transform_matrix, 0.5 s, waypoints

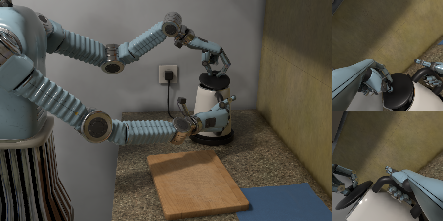R 687 158 155, 4 100 0, 100 -4 0, 0, tips 66 133 67, 23 73 76, 6 73 76, -12 71 70, -30 75 76. L 680 228 262, 1 13 -99, -100 -1 -1, 10, tips 17 -75 125, 25 -102 127, 6 -101 126, -10 -64 58, -22 -62 51. Camera 396 -1127 635, 7 93 -36, 100 -7 0
right matrix: 0.000 0.999 0.039 0.687 -0.005 -0.039 0.999 0.158 1.000 0.000 0.005 0.155; gripper: 0.000; thumb: 0.066 0.133 0.067; index: 0.023 0.073 0.076; middle: 0.006 0.073 0.076; ring: -0.012 0.071 0.070; little: -0.030 0.075 0.076
left matrix: 0.008 -1.000 0.008 0.680 -0.992 -0.007 0.127 0.228 -0.127 -0.009 -0.992 0.262; gripper: 0.010; thumb: 0.017 -0.075 0.125; index: 0.025 -0.102 0.127; middle: 0.006 -0.101 0.126; ring: -0.010 -0.064 0.058; little: -0.022 -0.062 0.051

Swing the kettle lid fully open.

right matrix: -0.001 0.999 0.037 0.687 0.000 -0.037 0.999 0.158 1.000 0.001 0.000 0.155; thumb: 0.066 0.134 0.067; index: 0.023 0.071 0.073; middle: 0.006 0.073 0.073; ring: -0.012 0.071 0.068; little: -0.031 0.074 0.076
left matrix: 0.003 -1.000 0.007 0.679 -0.895 0.000 0.445 0.197 -0.445 -0.008 -0.895 0.285; gripper: 0.000; thumb: 0.018 -0.090 0.119; index: 0.024 -0.091 0.124; middle: 0.007 -0.091 0.123; ring: -0.010 -0.064 0.057; little: -0.021 -0.062 0.050
